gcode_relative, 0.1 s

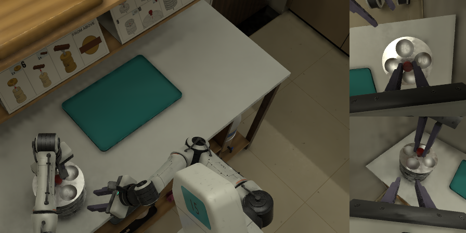R 447 84 944, 56 35 -75, 53 -85 0, 46. L 593 131 937, 0 0 -100, -3 100 0, 30. Base. Camera -70 395 2466, 33 -41 -85, -68 -73 10

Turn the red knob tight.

T2 G91 G1 X-0.3 Y0.4 Z-0.2 A0.0 B0.0 C-11.8 S0.0
